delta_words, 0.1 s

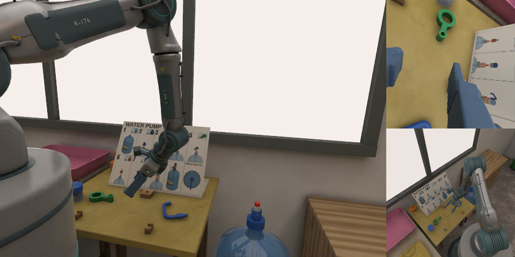R -193 363 789, -56 74 37, 23 -29 93, 69. Base. Camera 465, 1 21 98, 100 -3 0

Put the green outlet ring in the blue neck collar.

R left 33 down 7 away 9 tipnear 4 cw 14 tipleft 7 B500500500
